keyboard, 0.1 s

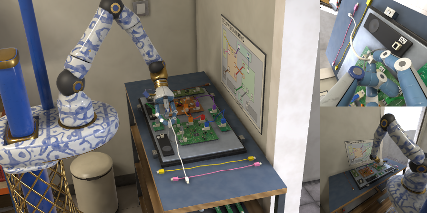R -26 952 1577, 15 67 -73, -13 74 66, 18, tips 0 28 102, 11 1 148, -12 2 149. Base. Camera 1053, -3 49 87, 100 6 0

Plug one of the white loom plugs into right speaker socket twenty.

> a8 f2 x15
